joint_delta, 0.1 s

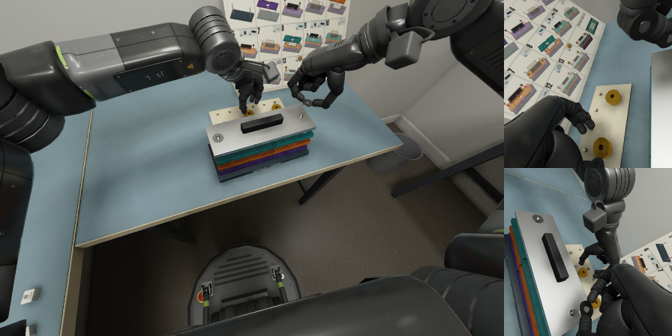R joints 113 68 -77 118 102 -71 4, 462 -215 140, 0 0 -100, 66 75 0, 9, tips 17 30 107, 18 63 109, 6 45 65, -10 42 58, -22 41 53. L joints 109 10 -90 83 -106 61 -142, 575 -104 55, 0 1 -100, -75 66 0, 41, tips 15 -19 124, 24 -75 125, 7 -75 125, -10 -41 66, -21 -39 59. Torso joints 144. Base. Camera 179 -18 400, 47 -13 -87, -20 -98 4

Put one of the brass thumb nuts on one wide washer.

R500500500500500500500491t500503498i500494497m500500500r500500500l500500500 L497501498501497498501501t500500500r500500500l500500500 B500500500
